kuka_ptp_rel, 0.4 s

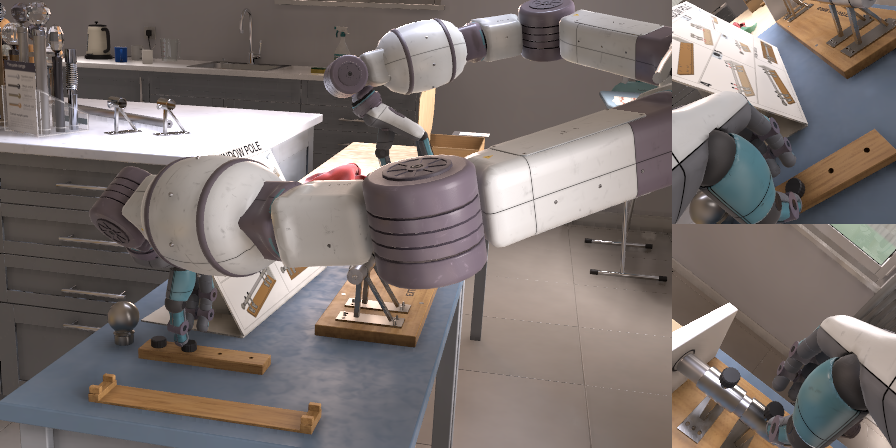R joints 128 38 -114 81 115 -114 -160, 704 -297 167, -7 -3 -100, -93 -35 7, 29, tips 21 33 154, 34 83 154, 9 83 154. L joints 95 55 -75 71 118 -68 -74, 794 374 46, 1 -6 -100, -19 98 -6, 29, tips 21 -33 153, 34 -83 155, 9 -83 155. Torso joints 435. Base. Camera 93 1379 533, 40 -88 -26, -91 -42 3

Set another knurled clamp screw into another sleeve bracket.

R: GRIP(29.0)
L: PTP_REL {A1 -1.90, A2 -0.22, A3 0.64, A4 -0.43, A5 0.00, A6 1.65, A7 -1.16}
L: GRIP(21.8)
L: SET_thumb({thumb_x 0.7, thumb_y -5.3, thumb_z 0.0})
L: SET_index({index_x 0.0, index_y 6.3, index_z 0.0})
L: SET_middle({middle_x 0.0, middle_y 4.7, middle_z 0.1})
